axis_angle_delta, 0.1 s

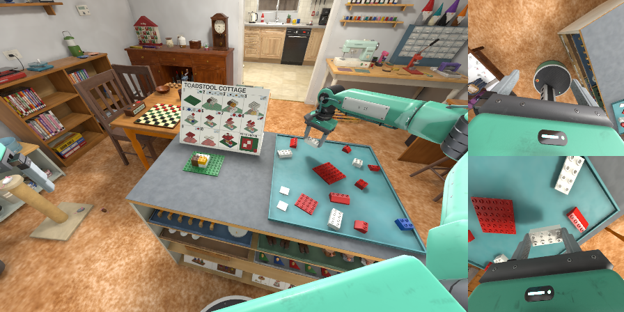R 652 -502 85, 1 1 -100, 89 45 1, 63. L 416 378 265, -1 0 -100, 39 -92 0, 110. Base. Camera 135 -19 560, 71 -16 -68, -22 -98 0

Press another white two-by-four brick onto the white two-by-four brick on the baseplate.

right position: -0.6 4.9 1.7; rotation: -0.08 0.03 1.00 2.8; gripper: 5.3
left position: 0.0 0.0 0.0
base: 0.0 0.0 0.0
